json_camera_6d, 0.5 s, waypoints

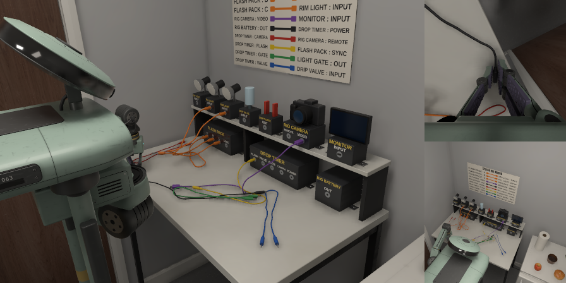R -305 121 1376, 5 90 44, -99 9 -8, 9. Base. Camera 630, -6 -93 -37
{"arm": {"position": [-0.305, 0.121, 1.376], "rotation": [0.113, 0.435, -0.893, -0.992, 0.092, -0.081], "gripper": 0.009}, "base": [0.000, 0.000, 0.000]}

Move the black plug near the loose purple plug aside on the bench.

{"arm": {"position": [-0.278, 0.123, 1.368], "rotation": [0.049, 0.442, -0.895, -0.997, 0.068, -0.022], "gripper": 0.000}, "base": [0.000, 0.000, 0.000]}
